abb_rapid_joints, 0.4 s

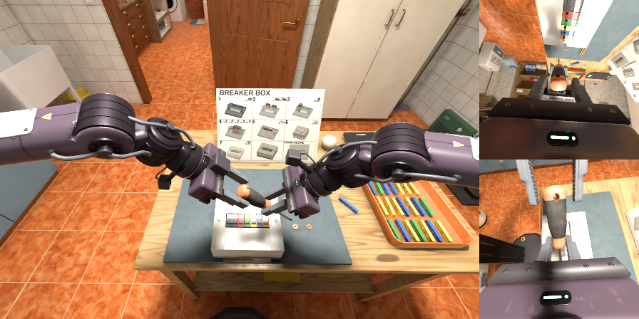R joints 117 63 -123 130 -35 18 -107, 381 -63 215, 1 67 -74, 100 -1 1, 26. L joints 110 54 -106 128 -38 19 84, 383 -2 270, -1 -71 -70, 100 -1 0, 52. Torso joints 750. Base. Camera 134 1 650, 67 1 -74, 1 -100 0
T_ROB_R: MoveAbsJ [116.5,62.6,-123.2,130.4,-35.1,18.1,-106.9], vmax, fine, tool0;
T_ROB_R: g_MoveTo 26.3;
T_ROB_L: MoveAbsJ [109.6,54.4,-105.7,128.5,-37.7,18.8,84.2], vmax, fine, tool0;
T_ROB_L: g_MoveTo 51.8;
Set_torso [750.3];
Set_base [0.0,0.0,0.0];

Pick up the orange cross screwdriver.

T_ROB_R: MoveAbsJ [116.6,62.7,-123.2,130.5,-35.1,18.1,-106.9], vmax, fine, tool0;
T_ROB_R: g_MoveTo 0.0;
T_ROB_L: MoveAbsJ [105.2,48.7,-106.4,126.8,-34.9,13.0,84.2], vmax, fine, tool0;
Set_base [0.1,0.0,0.0];
